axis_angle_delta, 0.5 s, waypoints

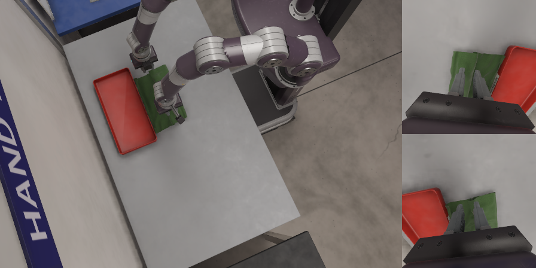R 508 -124 68, 1 0 -100, -100 1 -1, 24. L 488 86 79, -2 0 -100, 100 0 -2, 22. Base. Camera 524 512 1462, -7 -21 -98, -92 39 -1

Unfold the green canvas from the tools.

right position: 2.4 2.8 -1.2; rotation: 0.29 -0.41 0.87 0.7
left position: 4.9 1.6 -2.4; rotation: 0.14 -0.88 0.45 1.0; gripper: 2.5
base: 0.0 0.0 0.0
